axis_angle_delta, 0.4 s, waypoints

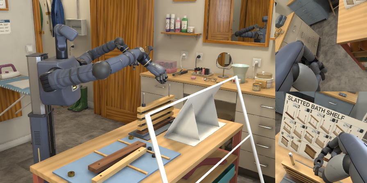R 661 1 285, 18 39 -90, 90 -44 -1, 7, tips 15 32 124, 15 63 125, 7 44 63, -10 42 56, -22 42 51. L 423 431 273, 3 0 -100, -100 3 -3, 0, tips 21 -44 80, 17 -47 124, 6 -44 74, -10 -40 66, -22 -39 60. Base. Camera 760 -1720 687, -14 96 -26, 99 14 0

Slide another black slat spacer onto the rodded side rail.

right position: 3.7 6.3 -0.9; rotation: 0.20 -0.97 0.15 0.7; gripper: 0.0; thumb: 0.2 1.3 -0.4; index: 0.2 -1.2 -0.4; middle: 0.0 0.0 0.0; ring: 0.0 0.0 0.0; little: 0.1 -0.1 0.0
left position: 0.0 -0.1 0.0; rotation: -0.89 -0.22 -0.39 0.1; thumb: 0.0 0.0 0.0; index: -0.1 -0.1 0.0; middle: 0.0 0.1 0.1; ring: 0.0 0.0 0.0; little: 0.0 0.0 0.0
base: 0.0 0.0 0.0
